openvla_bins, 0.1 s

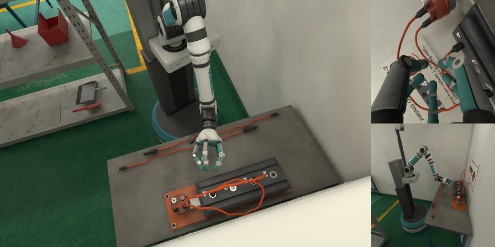R 92 169 815, -3 94 -35, 100 1 -4, 40, tips 0 -28 147, 27 -9 147, 16 22 147, -16 22 147, -27 -8 147. Base. Camera 1828, -9 -44 -89

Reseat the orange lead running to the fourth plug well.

112 139 123 127 133 135 64 128 128 128 128 128 128 128 128 128 128 128 128 128 128 128 128 128 128
